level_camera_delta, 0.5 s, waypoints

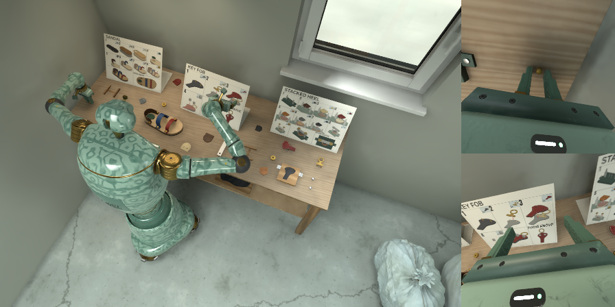R -35 1260 1020, 32 58 75, 92 -1 -38, 99. L -948 1574 1266, -1 100 -2, -89 0 45, 24. Base. Camera 1589, -1 88 48, 100 1 0

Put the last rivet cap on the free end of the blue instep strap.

R500500500 L500505500499500500500 B500500500
